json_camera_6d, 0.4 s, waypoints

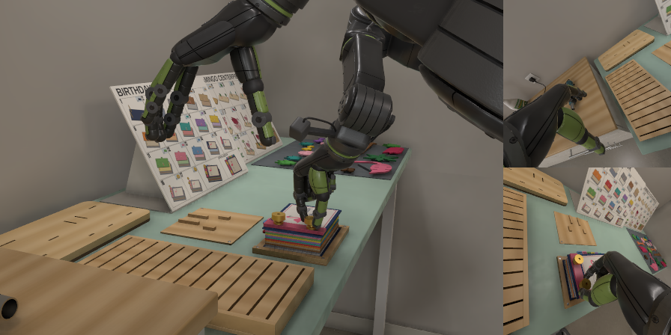R 101 85 893, -2 98 22, -46 -20 86, 9, tips 14 30 125, 16 63 125, 7 45 62, -10 43 56, -22 42 51. L -40 -39 563, -2 97 23, 96 8 -27, 96, tips 15 12 123, 21 -106 124, 4 -106 125, -13 -107 122, -28 -104 102. Base. Camera 331, 2 -97 -23
{"right": {"position": [0.101, 0.085, 0.893], "rotation": [-0.888, 0.081, -0.454, -0.460, -0.205, 0.864], "gripper": 0.009, "thumb": [0.014, 0.030, 0.125], "index": [0.016, 0.063, 0.125], "middle": [0.007, 0.045, 0.062], "ring": [-0.010, 0.043, 0.056], "little": [-0.022, 0.042, 0.051]}, "left": {"position": [-0.040, -0.039, 0.563], "rotation": [0.286, -0.214, 0.934, 0.958, 0.081, -0.274], "gripper": 0.096, "thumb": [0.015, 0.012, 0.123], "index": [0.021, -0.106, 0.124], "middle": [0.004, -0.106, 0.125], "ring": [-0.013, -0.107, 0.122], "little": [-0.028, -0.104, 0.102]}, "base": [0.000, 0.000, 0.000]}

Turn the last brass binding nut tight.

{"right": {"position": [0.103, 0.085, 0.894], "rotation": [-0.897, -0.123, 0.424, 0.441, -0.193, 0.877], "gripper": 0.000, "thumb": [0.016, 0.043, 0.121], "index": [0.017, 0.052, 0.122], "middle": [0.007, 0.045, 0.062], "ring": [-0.011, 0.043, 0.056], "little": [-0.022, 0.042, 0.051]}, "left": {"position": [-0.040, -0.039, 0.564], "rotation": [0.286, -0.214, 0.934, 0.958, 0.082, -0.274], "gripper": 0.096, "thumb": [0.015, 0.012, 0.123], "index": [0.021, -0.106, 0.124], "middle": [0.004, -0.106, 0.125], "ring": [-0.013, -0.107, 0.122], "little": [-0.028, -0.104, 0.102]}, "base": [0.000, 0.000, 0.000]}
